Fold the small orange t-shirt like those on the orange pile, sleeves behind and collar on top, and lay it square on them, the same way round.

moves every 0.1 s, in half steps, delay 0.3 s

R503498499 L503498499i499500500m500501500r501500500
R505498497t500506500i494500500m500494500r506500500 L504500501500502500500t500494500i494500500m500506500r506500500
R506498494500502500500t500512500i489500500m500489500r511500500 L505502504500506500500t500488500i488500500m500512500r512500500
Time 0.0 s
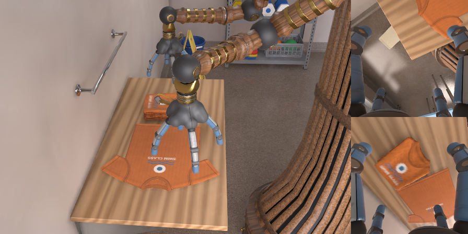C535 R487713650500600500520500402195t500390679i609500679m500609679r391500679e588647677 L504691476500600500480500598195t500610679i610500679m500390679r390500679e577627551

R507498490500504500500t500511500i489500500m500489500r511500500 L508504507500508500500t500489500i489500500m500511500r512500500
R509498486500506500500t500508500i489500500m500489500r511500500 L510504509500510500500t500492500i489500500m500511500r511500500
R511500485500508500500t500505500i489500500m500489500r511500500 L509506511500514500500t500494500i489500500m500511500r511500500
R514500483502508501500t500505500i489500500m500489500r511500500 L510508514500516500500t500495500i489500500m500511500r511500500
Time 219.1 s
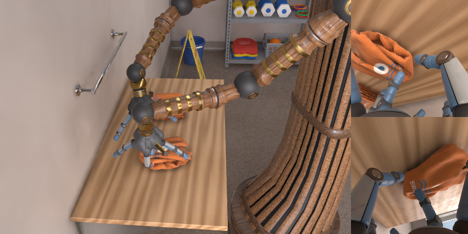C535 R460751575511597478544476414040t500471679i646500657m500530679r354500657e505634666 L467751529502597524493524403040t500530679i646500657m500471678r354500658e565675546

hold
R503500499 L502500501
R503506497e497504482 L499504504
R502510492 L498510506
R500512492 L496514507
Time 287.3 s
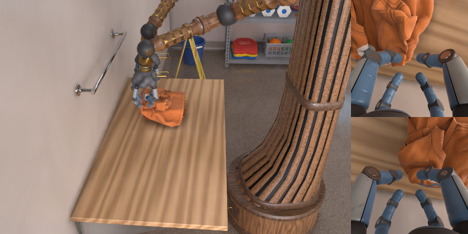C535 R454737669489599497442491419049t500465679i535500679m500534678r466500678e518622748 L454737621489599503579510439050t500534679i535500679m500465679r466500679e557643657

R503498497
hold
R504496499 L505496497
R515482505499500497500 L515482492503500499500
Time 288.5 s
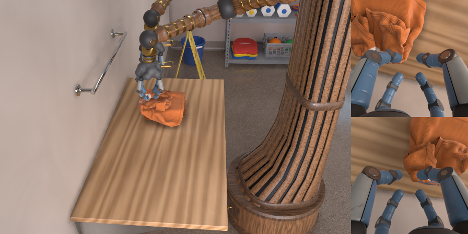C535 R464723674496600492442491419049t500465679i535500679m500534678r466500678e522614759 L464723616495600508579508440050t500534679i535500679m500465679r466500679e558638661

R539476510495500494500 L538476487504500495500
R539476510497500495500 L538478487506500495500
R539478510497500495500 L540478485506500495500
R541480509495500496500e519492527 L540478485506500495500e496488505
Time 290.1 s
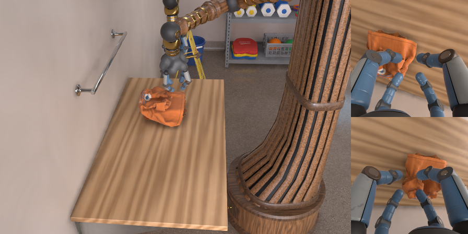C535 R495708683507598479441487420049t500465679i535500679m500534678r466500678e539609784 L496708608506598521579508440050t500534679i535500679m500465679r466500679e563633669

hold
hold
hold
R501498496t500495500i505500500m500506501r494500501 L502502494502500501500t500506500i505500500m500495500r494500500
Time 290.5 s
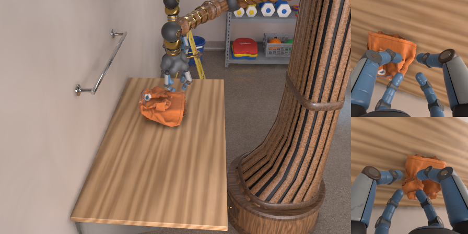C535 R495708683507598479441487420049t500465679i535500679m500534678r466500678e539609784 L496708608506598521579508440050t500534679i535500679m500465679r466500679e563632669

Rt500489500i511500500m500512501r489500501 L500506492504500501500t500511500i511500500m500489500r489500500
R502498494t500485500i515500500m500516500r484500500 L501510490506502502500t500515500i515500500m500485500r484500500
R500498492502502501500t500483500i517500500m500517500r483500500 L502512488508502502500t500517500i517500500m500483500r482500500
R501498490t500483500i518500500m500518500r482500500 L503516484508502502500t500514500i515500500m500485500r485500500
R502498488t500483500i518500500m500518500r482500500 L502520482510502503500
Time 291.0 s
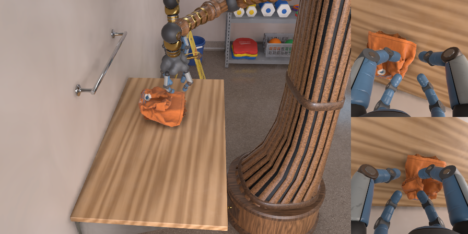C535 R495708682507598480441487420070t500455679i544500679m500545679r456500679e539609784 L496709607506597523579510439071t500546679i545500679m500455679r456500679e562633667

R502498488502502501500t500483500i518500500m500518500r482500500 L500524479511504504500e465490477
R500498487t500483500i518500500m500518500r482500500 L501526477513504506500r498500500e455474475
R500498487502502501500t500483500i518500500m500518500r482500500 L498526479513504506500e460484473
R500498487502502501500 L500526481513504504500
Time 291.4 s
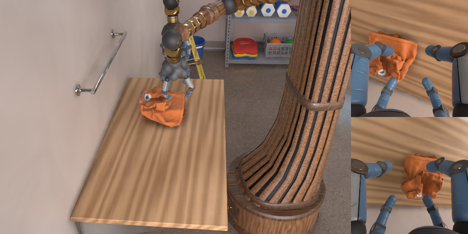C535 R495708680506598481440488421115t500432679i567500679m500567679r433500679e537609782 L496714604505595530577515438099t500559679i559500679m500441679r441500679e557633663

R502498488502502501500 L502526482513504504500
R502498488502502501500 L501528484513502506500
R500498487502502501500 L503530484513502506500
R500498487502502501500 L502528488513504504500
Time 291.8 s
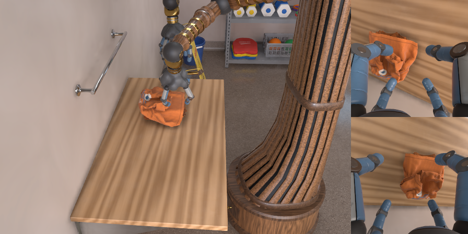C535 R494708678506598482439489421149t500416679i584500679m500584679r416500679e535609780 L495720600502592539575525438099t500559679i560500679m500440679r440500679e550632657

R500498487502502501500 L501528490513504504500
R500498487502502501500 L501530490513502504500
R502498488 L500530492511502504500e479510466
R502498488502502501500 L500528494512500502500
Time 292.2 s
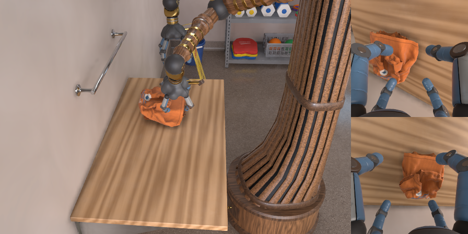C535 R494708676505598483438490422149t500415679i584500679m500584679r416500679e534609778 L494726598500588548572533439099t500559679i560500679m500440679r440500679e546636650

R502498488501502503500 L499528496512500502500
R502498488 L501530496513500500500
R502498488501502503500 L502532494513500500500
R500498487 L500532494512498502500
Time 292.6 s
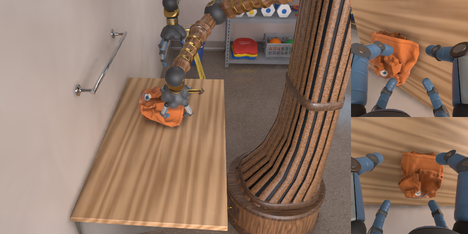C535 R493708673504599484437490423149t500415679i584500679m500584679r416500679e532609776 L494734598500582557571540442099t500559679i560500679m500440679r440500679e542639643

R500500487 L502530494512498502500
R500500487502502501500 L502530494513500500500
R502498488501502503500 L501532496513500500500e484514457
R502498488501502503500 L499532496512500502500
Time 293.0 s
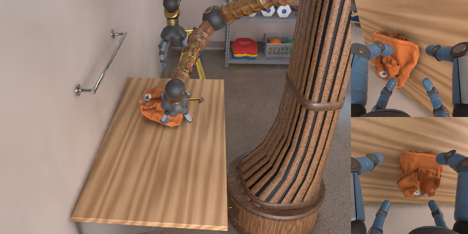C535 R493708671503599485436490424149t500415679i584500679m500584679r416500679e531609774 L494740597499577564571545446099t500559679i560500679m500440679r440500679e540643636

R502498488e489494488 L501528498510500501500
R501498490e491498489 L503524499508500500500
R502498492501500503500e493502489 L501520496508498500500
R502498494 L501518496506498500500
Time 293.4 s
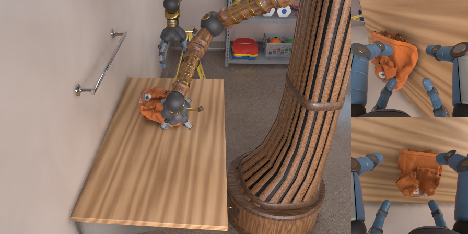C535 R493708669502599486435490425149t500415679i584500679m500584679r416500679e529609772 L493747597500571570571550450099t500559679i560500679m500440679r440500679e538647628

R502498494 L501514498504500501500
L501510498504500501500
hold
hold
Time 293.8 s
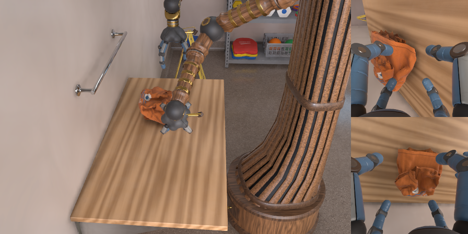C535 R492708668501599486435490424149t500415679i584500679m500584679r416500679e528609771 L493751597500567574571552453099t500559679i560500679m500440679r440500679e537649623

hold
R501500498t500507500i495500500m500496500r504500500 L502494501497500501500t500494500i494500500m500506500r506500500
R498502499502502501500t500513500i490500500m500490500r510500500 L501488503496500501500t500489500i488500500m500511500r511500500
R496502501i489500500m500489500r511500500 L501484504496500501500t500488500i487500500m500512500r512500500
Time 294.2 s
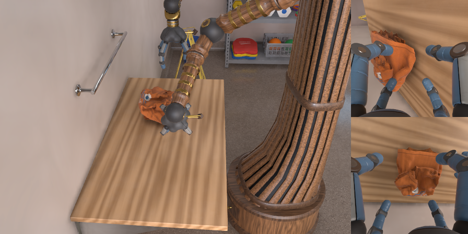C535 R492708668501599486435490425149t500415679i584500679m500584679r416500679e528609771 L493752597499567575571553453099t500559679i560500679m500440679r440500679e537650622

R494504500i489500500m500489500r511500500 L500480506494500500500t500488500i487500500m500512500r512500500
R492506500t500503500i488500500m500489500r511500500 L498476508492502500500t500488500i487500500m500512500r512500500
R489508501t500503500i488500500m500488500r512500500 L497472510490502499500t500489500i489500500m500512500r512500500
R487510502502502501500t500508500i488500500m500488500r512500500 L496468513489500501500t500494498i491500497m500509497r509500497e502474534
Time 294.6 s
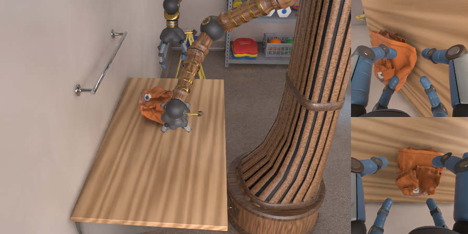C535 R491709668501599487435491425126t500428679i573500679m500573679r427500679e528609770 L493749598499570572571551452073t500546679i546500679m500453679r453500679e538648626

R485512502t500512500i488500500m500488500r512500500 L493466515487500500500t500498500i497500500m500502500r502500500
R483512501502502501500t500512500i487500500m500487500r513500500 L493466515487502500500t500498499i497500499m500503499r503500499
R485512502t500513499i487500499m500487499r513500499 L495468515485502500500t500490497i486500495m500513496r513500496
R485512502504500501500t500513500i487500500m500487500r513500500 L493468517485500500500t500500501i500500501m500500501r500500501
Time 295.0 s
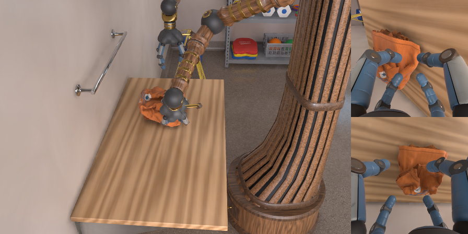C535 R488712669501599487434491425103t500436679i558500679m500559679r441500679e527610769 L491742601499576566571547447051t500536678i535500678m500465678r464500677e539643635

R485514502504500501500t500513500i487500500m500487500r513500500 L492470518487500500500t500499500i497500500m500502500r502500500
R485514502502502501500t500512500i489500500m500488500r512500500 L492476518487502500500t500505502i507500503m500494503r494500503
R485514500502502501500t500512500i494500500m500494500r506500500e490504484 L492478518485502500500
R485514500t500506500i496500500m500496500r504500500 L491482520485500500500m500497501
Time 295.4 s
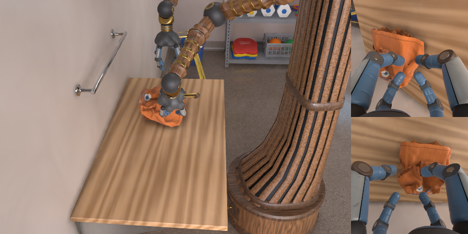C535 R483715670501599489433493426066t500455679i540500679m500541679r459500679e526612767 L489735605500583556571540441044t500532678i530500678m500468678r468500677e543639644

R485514500502502501500t500501499i498500499m500497499r503500499 L491484520487500500500r499500500e514484528
R485514500502502501500t500502500i499500500m500498500r502500500 L490490520487502500500e515486526
R486514498t500502500 L489492522485502500500
R486516498501500503500 L491496522485500500500
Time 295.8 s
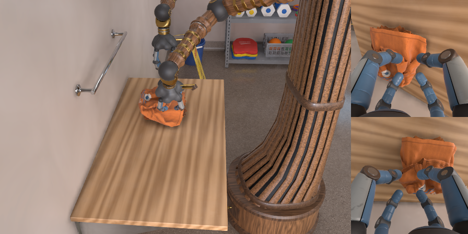C535 R480718670501600490433494426053t500463679i535500679m500535679r465500679e524613764 L487732608500588548570534438050t500535679i534500679m500465679r465500679e547636652

R486516498504502501500 L490498524485500502500
R486516498 L491498522485500502500
R487516496 L488498524483500501500
R487516494501502503500 L488500526483502501500
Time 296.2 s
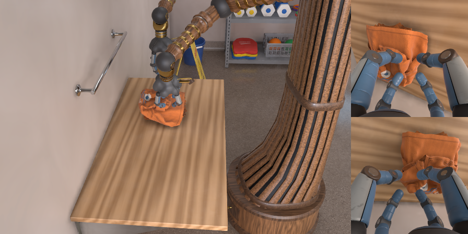C535 R476722670501600492432495427050t500465679i535500679m500535679r466500679e523615761 L484732613500592538570527434050t500535679i534500679m500465679r465500679e553635658

R487518494 L488500526485502502500
R487518494502502501500 L486500525485500502500e517500514
R487518494 L485502527485500502500e515498513
R488518492 L485502527485500502500e515502511
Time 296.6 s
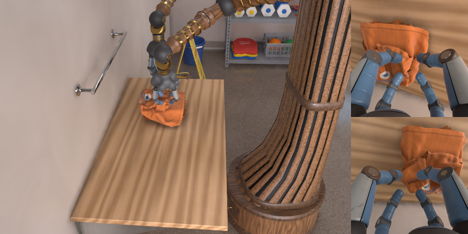C535 R472727670500600493431495428050t500465679i535500679m500535679r466500679e522618758 L480732619500597525569518430050t500535679i534500679m500465679r465500679e559635664

R490518493502502501500 L487504527485502502500e514506509
R490516493 L488504526487502500500
R492514491 L488504524487500500500
R494510494 L490504518489500501500
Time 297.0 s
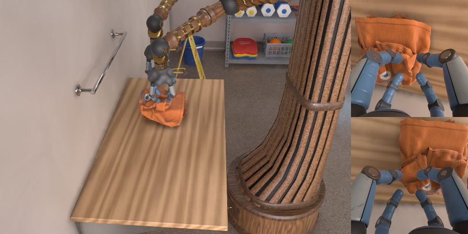C535 R469731669501600494430496429050t500465679i535500679m500535679r466500679e521620754 L477733625500599514569510428050t500535679i534500679m500465679r465500679e563635667

R495508494 L493504515493500502500
R497506497502502501500 L496502511495500503500
R499504496 L498500508496500501500
R501502496 L499500504
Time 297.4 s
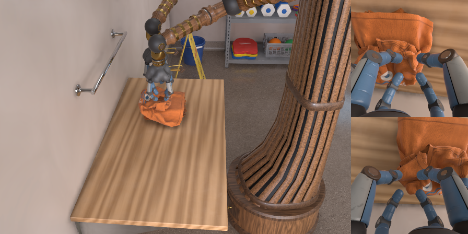C535 R467734668501600494430496429050t500465679i535500679m500535679r466500679e520622752 L474734629500600507569505428050t500535679i534500679m500465679r465500679e565636668

hold
hold
hold
R503502497 L504502499
